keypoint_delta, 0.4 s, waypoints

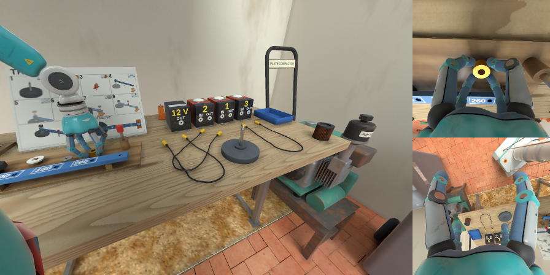R 419 -140 31, 0 100 0, -81 0 59, 126, tips 0 -73 123, 72 0 123, 0 72 123, -72 0 123. L -371 250 378, 0 100 0, 38 0 92, 32, tips 0 22 123, 23 0 123, 0 -23 123, -23 0 123. Base. Head 36 28. Camera 275, 0 47 88, 100 0 0

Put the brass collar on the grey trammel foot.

R500500500 L500500500492500480508500520t500496500i492500500m500504500r506500500 B501500500
